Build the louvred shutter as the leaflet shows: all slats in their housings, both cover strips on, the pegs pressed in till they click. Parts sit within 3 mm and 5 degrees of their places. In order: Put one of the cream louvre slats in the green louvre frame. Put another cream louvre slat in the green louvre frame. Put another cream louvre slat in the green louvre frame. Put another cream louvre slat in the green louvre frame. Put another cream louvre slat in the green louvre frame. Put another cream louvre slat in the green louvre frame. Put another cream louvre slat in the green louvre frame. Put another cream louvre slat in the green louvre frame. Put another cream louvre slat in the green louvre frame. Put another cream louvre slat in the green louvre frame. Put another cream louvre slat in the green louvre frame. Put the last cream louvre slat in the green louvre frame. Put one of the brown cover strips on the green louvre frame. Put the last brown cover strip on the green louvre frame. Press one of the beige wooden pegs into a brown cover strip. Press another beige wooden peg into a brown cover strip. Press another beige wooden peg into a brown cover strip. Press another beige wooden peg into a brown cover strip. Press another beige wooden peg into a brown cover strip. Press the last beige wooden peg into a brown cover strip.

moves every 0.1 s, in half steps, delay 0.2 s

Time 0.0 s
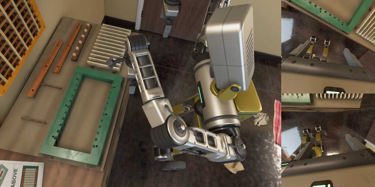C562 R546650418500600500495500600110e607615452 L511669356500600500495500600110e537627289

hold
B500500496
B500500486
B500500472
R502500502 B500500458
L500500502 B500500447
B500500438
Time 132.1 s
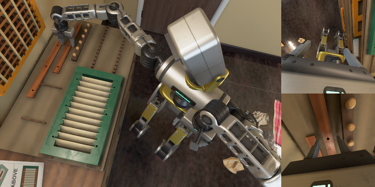C562 R418729447500600500598500481055e489662446 L566669300500600500424500565110e616624248

hold
hold
R500500500502500500460
R500500500502500500460
R500500500500500500460
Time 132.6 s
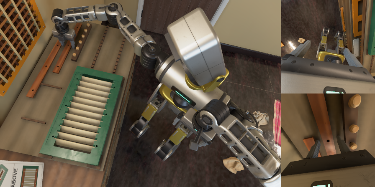C562 R418732446500600500598500481055e489662445 L566669300500600500424500565110e616624248

R500500500500500500490
R500496500500500500490
R500476500500500500490
R500454500
R502432498
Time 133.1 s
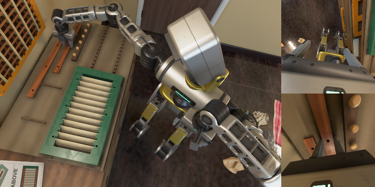C562 R418732446500600500598500481033e489662445 L566669300500600500424500565110e616624248

R506422492
R520438464e524498514
R536464434
R546484414
R552496408
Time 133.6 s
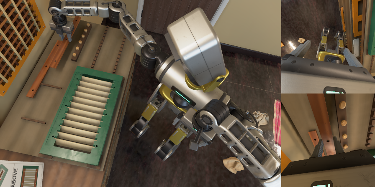C562 R420716443500600501598500481033e492660448 L566669300500600500424500565110e616624248

R554500404498500500500
R554502404e510506506
R552502404
R552502404
R554502404
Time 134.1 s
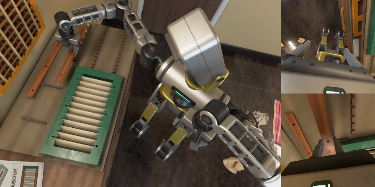C562 R433714419499600501598501481033e498660451 L567669300500600500424500565110e616624249

R554500406
R552500406
R552500406e464512480
R552500406
R550498406
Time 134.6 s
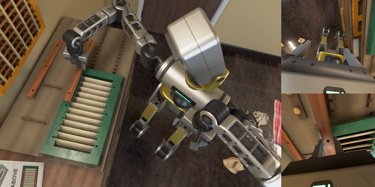C562 R447714394499600501598501481033e494659449 L566669300500600500424500565110e616624248

R552500406
R552500406
R552500408
R552502408
R548506412
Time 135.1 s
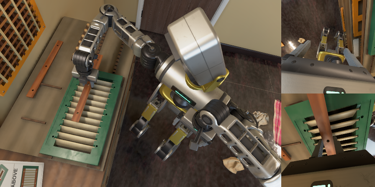C562 R461714369500600501598501481033e480662438 L566669300500600500424500565110e616624248

R544510422
R534508440
R522506460
R510502482
hold
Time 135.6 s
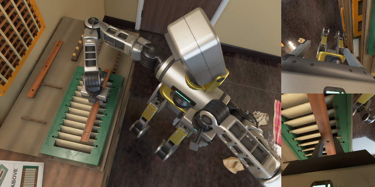C562 R474716347500600501598500481033e466665418 L566669300500600500424500565110e616624248

R500500500
hold
hold
R512502488
R524504474
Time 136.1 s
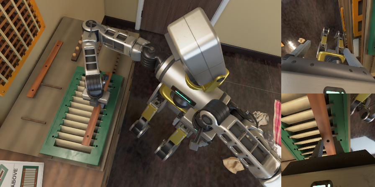C562 R475716345500600500598500481033e464665416 L566669300500600500424500565110e616624248

R536506462498500500500
R540510460e482500452
R530518468e488504458
R516524482e494508476
R508522494
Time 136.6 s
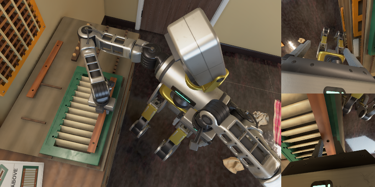C562 R482718337500600500598500481033e461666407 L566670300500600500424500565110e616624248

R504512500
R504504506
R504502512
R502502510
R502504506502500500500
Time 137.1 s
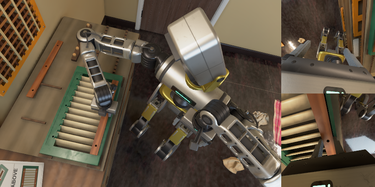C562 R484722336500600500598500481033e460667404 L566669300500600500424500565110e616624248

R506504502
R510502498
hold
hold
hold
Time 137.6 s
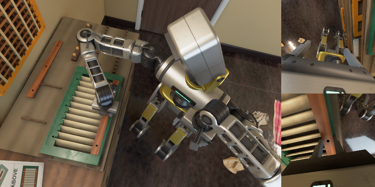C562 R485722336499600500598501481033e460668404 L566669300500600500424500565110e616624248

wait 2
R500490500
R496482500500500498500
R494488500498500498500
R492502500
R496508500
R500508500
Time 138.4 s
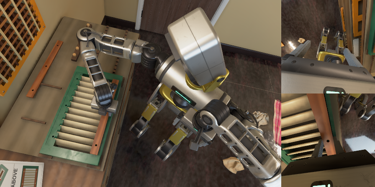C562 R484720336500600499598500481033e460667404 L567669300500600500424500565110e616624248

R504506506
R504504512
R504502512502500500500
R504504510
R508504506
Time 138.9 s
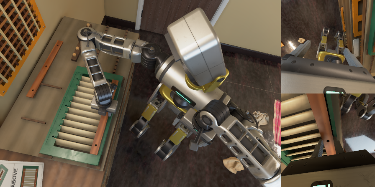C562 R484722336500600498598500481033e461667406 L566669300500600500424500565110e616624248

R510504502504500498500
R510502502
R506500502
hold
hold
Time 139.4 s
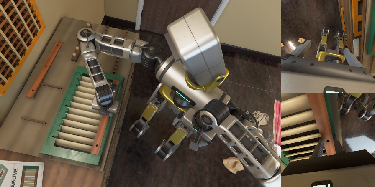C562 R485722336500600499598500481033e461668405 L566669300500600500424500565110e616624248

hold
R504500504502500498513
hold
R502500502502500500500
hold
R500488498
R500466500
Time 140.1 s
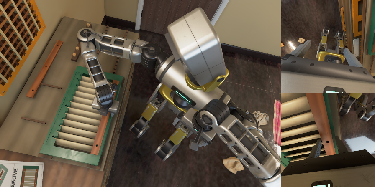C562 R486722337500600500598500481046e461668404 L567669300500600500424500565110e616624248

R488448512
R468440530
R448452550
R434476564
R426492572500500500503
